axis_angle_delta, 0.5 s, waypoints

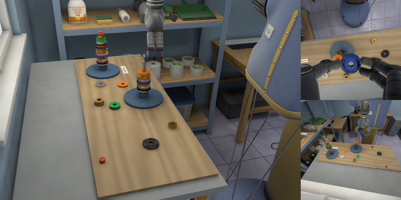R 587 -75 238, 1 1 -100, 5 100 1, 47, tips 0 -36 160, 15 33 161, -15 33 161. Base. Camera 731 974 668, -11 -85 -51, -99 12 2

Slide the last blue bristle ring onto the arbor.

position: 2.6 -6.0 -0.1; rotation: -0.05 0.00 1.00 12.6; gripper: 3.2; thumb: 0.0 0.9 -0.3; index: 0.0 -0.7 -0.3; middle: 0.0 -0.9 -0.3
